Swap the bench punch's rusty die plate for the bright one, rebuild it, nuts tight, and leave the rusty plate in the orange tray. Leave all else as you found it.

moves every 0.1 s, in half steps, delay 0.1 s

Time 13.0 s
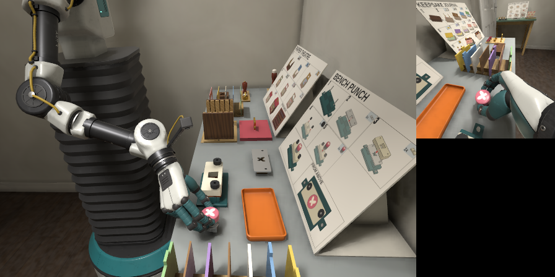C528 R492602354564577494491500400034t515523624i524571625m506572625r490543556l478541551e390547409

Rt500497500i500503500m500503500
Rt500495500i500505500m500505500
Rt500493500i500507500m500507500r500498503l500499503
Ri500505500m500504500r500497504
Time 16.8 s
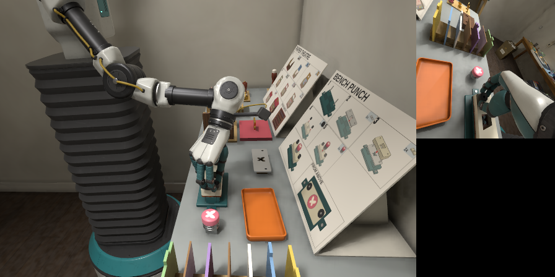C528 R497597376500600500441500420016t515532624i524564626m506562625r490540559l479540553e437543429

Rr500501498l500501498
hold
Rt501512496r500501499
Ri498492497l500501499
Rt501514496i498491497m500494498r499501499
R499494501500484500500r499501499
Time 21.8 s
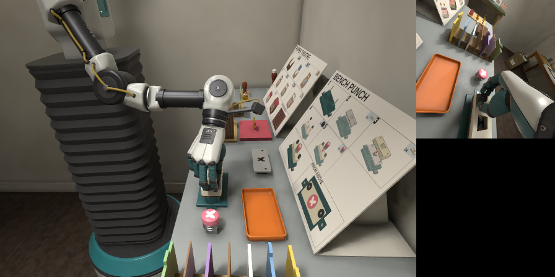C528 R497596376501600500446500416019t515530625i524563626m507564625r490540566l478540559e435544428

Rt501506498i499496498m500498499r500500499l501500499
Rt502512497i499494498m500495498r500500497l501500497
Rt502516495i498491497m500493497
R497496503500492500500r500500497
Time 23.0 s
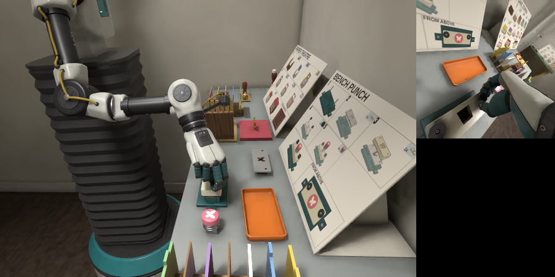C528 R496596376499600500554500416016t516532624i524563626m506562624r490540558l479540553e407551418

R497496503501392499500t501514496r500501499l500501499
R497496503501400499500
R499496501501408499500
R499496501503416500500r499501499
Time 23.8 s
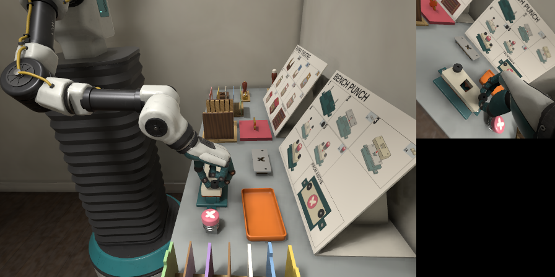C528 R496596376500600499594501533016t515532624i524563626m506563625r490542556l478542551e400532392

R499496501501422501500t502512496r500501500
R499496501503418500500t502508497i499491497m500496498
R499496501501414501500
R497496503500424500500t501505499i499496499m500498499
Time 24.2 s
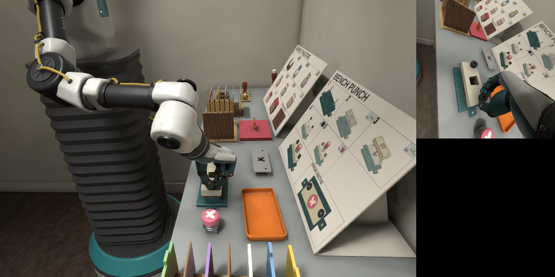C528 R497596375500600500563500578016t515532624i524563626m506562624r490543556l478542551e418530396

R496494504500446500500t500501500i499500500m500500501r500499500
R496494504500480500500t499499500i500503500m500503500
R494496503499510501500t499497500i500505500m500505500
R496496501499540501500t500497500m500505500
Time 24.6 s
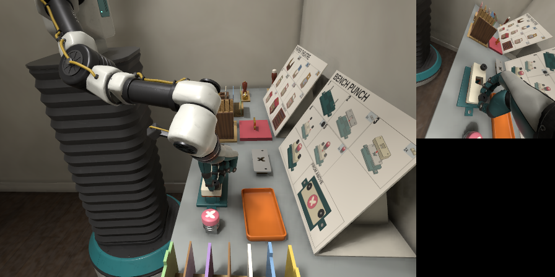C528 R497596376500600500546500589021t515529624i524566626m506565624r490542556l478542551e426529398

R496496501497566500500
R497496503499584499500m500501500r500499502l500499501
R497496506500586497500t500499500r500499504l501497503
R500494506501584499500t500499500l501498505
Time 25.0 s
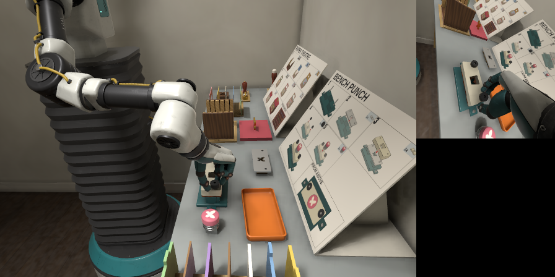C528 R496597375499600499583501556026t515527624i524568626m506568625r490541558l478540552e407531393

R501496504501580499500m500499500
R501496504500578497500r500500502l500500503
R501496504500576497500r500499503
R501496504499578499500l500500502
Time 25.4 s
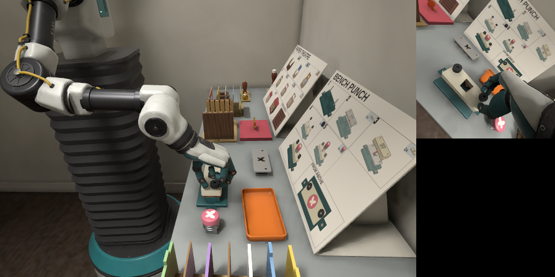C528 R496596376499600500600501505026t515527624i524568626m506567625r490540562l478539557e396534394

R501496504499582499500i500499499m500501500r500499503
R501498504499586499500r500500502l500500502
R500498503497592500500r500500502
R501498504499604501500
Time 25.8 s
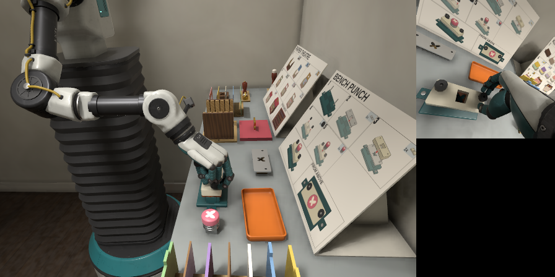C528 R496596376500600500587500450026t515527624i524567625m506568625r490540565l478539559e395544404

R503498503499614501500
R503498503499620501500
R503498503499620501500r500501501
R501498504499618501500
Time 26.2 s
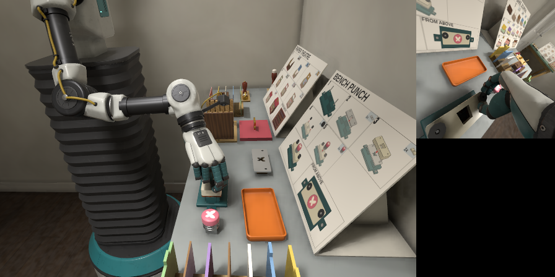C528 R496596376501600501526500403026t515527624i524567625m506568625r490540565l478539559e411551421

R501496504499620501500t500504500i500497500m500496500
R503496503500618503500
R501494501500608503500t500504500i500497500m500496500
R498494504500566503500t500504500i500497500m500496500
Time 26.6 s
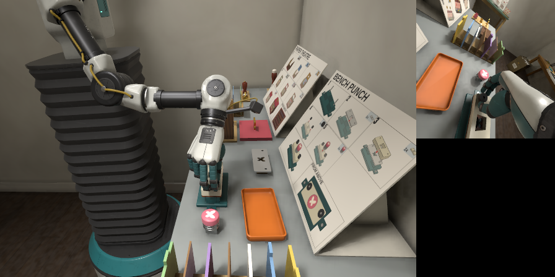C528 R497596376501600500457500410021t515529624i524565625m506565625r490541566l478539559e428548428

Rt500499500i500497500m500496500
Ri500497500m500501500
R497496503t501505499i499499500m500498499
Rt501512497i499497499m500496498r500500497l501500498
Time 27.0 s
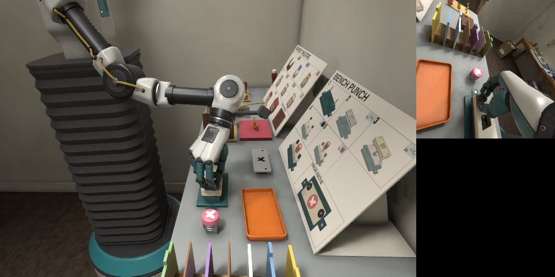C528 R497596376500600500440500420020t515529624i524563625m506563625r490541566l478539559e437543429

R500498503500498500500t501513496i499496498m500495498
R499498501500468500500t501509498r500500497l501501497
R496496501500424500500t501509497r500500497
R496496501500392500500t501509498i499494499r500500497l501500498
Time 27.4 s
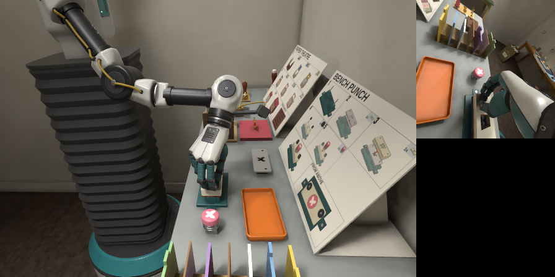C528 R497596376500600500452500413017t515532624i524564625m507562624r490541563l479540557e436544429

R497496500500380500500t501511497m499495499r500500497l500500498
R497496500500378500500t500513496i499493498m499494498r500500497l500500498
R499496501501378499500t500514496i499493498l500500498
R499496501501378499500t500515496i499492498r500501497l500501498
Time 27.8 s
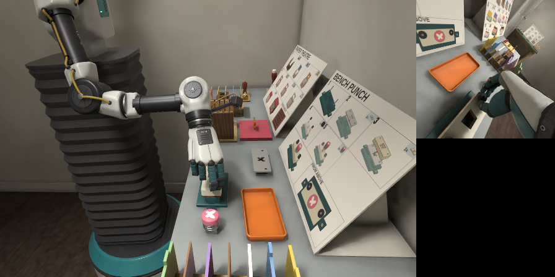C528 R496596376499600500539500408016t516532624i524563625m506561624r490540559l479540554e408551419

R499496501501380499500t500514496l500501498
R497496503500386497500l500501498
R498496504501398499500i499491497m500494498r499501498
R500496503501406499500
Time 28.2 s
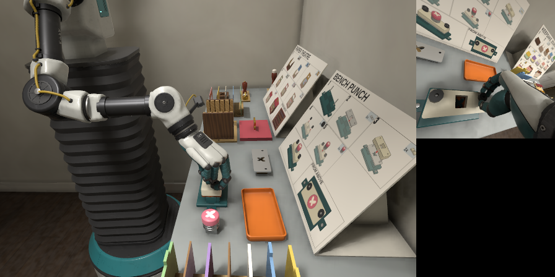C528 R496596376499600499592500461016t515533624i524564625m506562625r490541557l478541552e395542402

R500496503501412499500
R499498501501420499500
R499498501501422501500
R497498503501422501500
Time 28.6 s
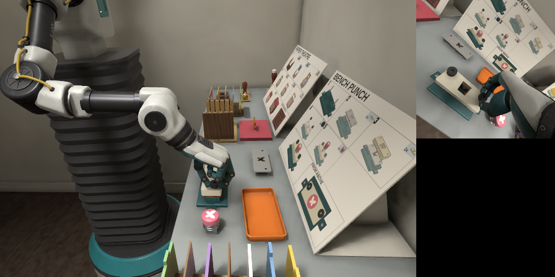C528 R496596376500600499599500517015t515533624i524563625m506562625r490542556l478541551e397533393

R497496503501422501500
R497496503501422501500
R499498501501418501500
R499498501500414500500
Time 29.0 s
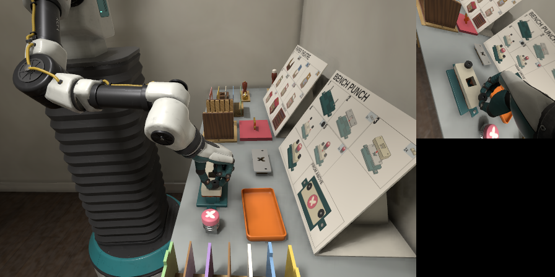C528 R496596375500600499576501565015t514533624i524563625m506562625r490542556l478541551e410531394

R498496504500418500500t500508497i499494498m500495498r500501500
R497496506500440500500t500502500i500499500m500499500r500501500
R496496504501468501500t500499500i500502500m500502500r500499500
R494496503499500501500t500498500i500504500m500505500r500499500
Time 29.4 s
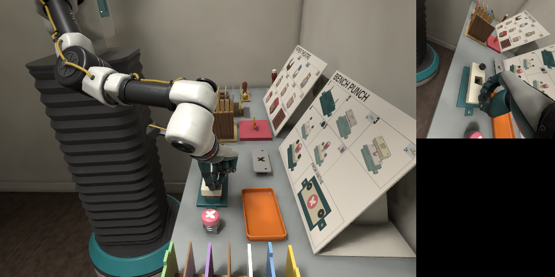C528 R497596376500600500543500590018t514530624i524564625m506562625r490542556l478541551e428528399

R496496501499530501500t500497500i500504500
R496496501497562500500i500502500m500503500
R496496501500584500500t500498500r500500501l500500501
R496496504501588499500t501498500r500499504l500500503
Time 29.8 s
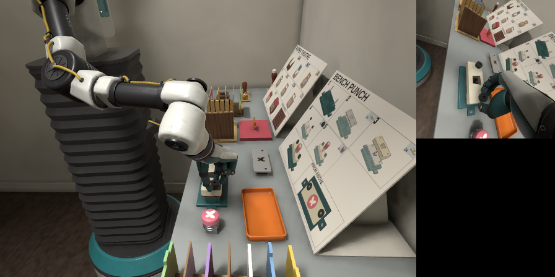C528 R496596375499600499571501570025t514528624i524567625m506567625r490541557l478541551e413531394

R498494504500586497500l500499503
R501494504499580499500r500499504l500500502
R501496504499580499500l500500502
R501496504500578497500r500500501l501500501
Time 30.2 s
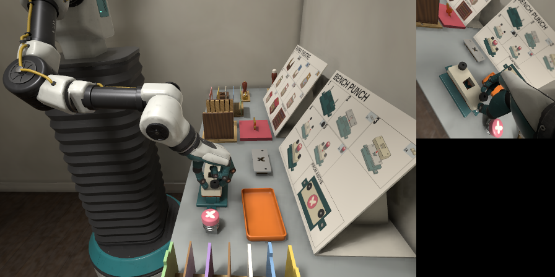C528 R496596376499600500598501521026t515527624i524567625m506567625r490540561l478541555e398533393

R500496506500578497500r500500502l501499503
R501496504499580499500r500500502
R501498504499586499500r500500502
R501498504499592499500
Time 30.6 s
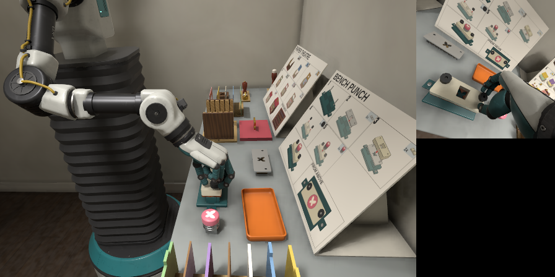C528 R496596376500600500594500467026t515526624i524567625m506567625r490540563l479540557e394540400

R503498503499602501500r500500501
R503498503499612501500m501500500r500500501l500500501
R503498503499618501500r500500502
R501498504499620501500l500500501
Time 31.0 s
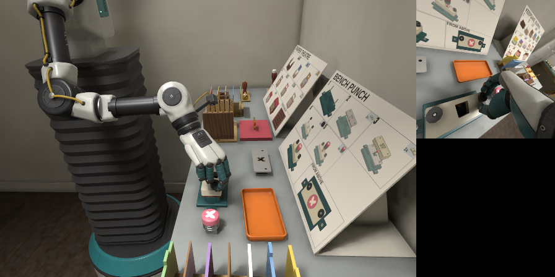C528 R496596376501600501548500412026t515526624i524567625m506567625r490540565l478540558e405550416

R503498503499618501500l500500501
R503498503500620503500t500505500i500496500m500496500
R501496501500620503500l501499501
R500494503500614503500t500505500i500496500m500496500
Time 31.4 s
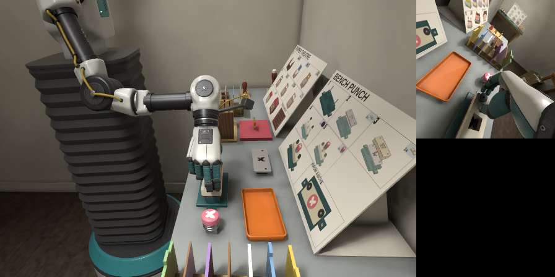C528 R497596376501600500469501405020t515529624i524564625m507564625r490540566l478539559e427548427

R498494504500574503500t500499500i500496500m500496500
Rt501505499i499499500m500499500
Rt502511497i499497499m499496498r500500497l500500498
Rt502512497
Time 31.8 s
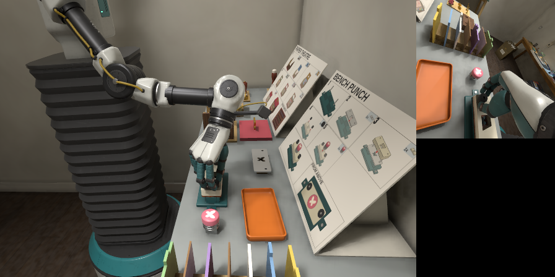C528 R497596376500600500441500419018t514530624i524563625m507563625r490540565l479539559e437543429

Rr500500497l501500497
R497496503500476500500t501512497i499495499m500494498r500500497l501501497
R497496503500434500500t501513496i499494498m500493498r500500497
R496496501500398500500t501510497m500494498r500500497l500500498
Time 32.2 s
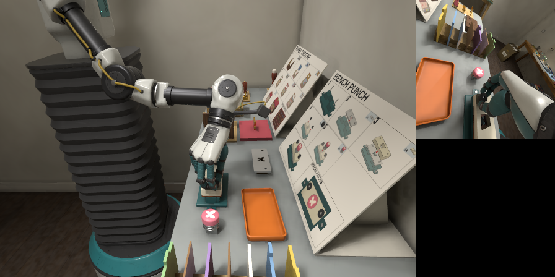C528 R497596376500600500456500410017t515532624i524564625m506563625r490540561l479540555e432546428

R496496501500382500500t500511497i499493498r500500497l500500498
R497496500499380499500t500513496m500494498l500500498
R499496501499378499500t499515496i499492498r500501497l500501498
R499496501501378499500l500501498
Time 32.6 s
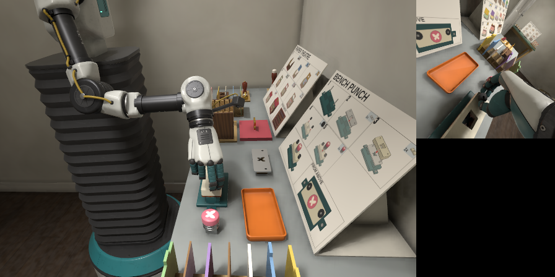C528 R496596376499600499535500406016t516532624i524563625m506562625r490540558l479540553e409551420

R499496501501380499500
R499496501501386499500m500494497r500501499l500501499
R499496501501396499500
R500496503503404500500
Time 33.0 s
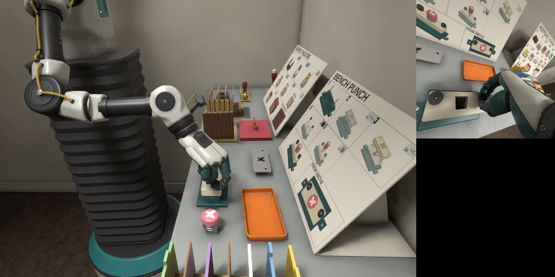C528 R496596376500600499591500459016t515533624i524564625m506563625r490541557l478541551e395542403

R500496503503414500500t500513495i499491497m500492497r499502499l500501499
R500496503503420500500
R499498501501422499500
R499496501500424500500
